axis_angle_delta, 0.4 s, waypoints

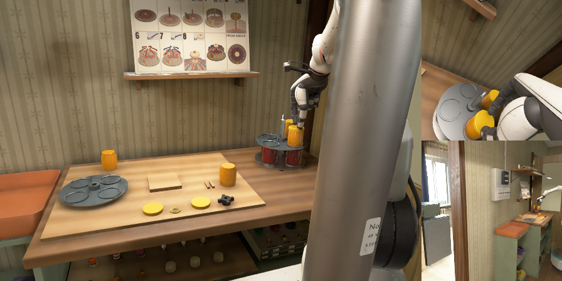R 647 -281 176, 1 0 -100, 96 -29 0, 14, tips 20 41 177, 22 90 178, 9 62 92, -14 59 82, -31 58 75. Base. Camera -219 321 443, 90 -28 -32, -30 -96 1

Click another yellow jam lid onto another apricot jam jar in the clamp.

position: 0.0 0.0 -0.1; rotation: 0.70 0.71 0.07 0.1; gripper: 2.0; thumb: 0.1 -0.3 0.0; index: -0.1 0.6 0.0; middle: 0.0 0.0 0.9; ring: 0.0 -0.1 0.8; little: 0.0 -0.1 0.7
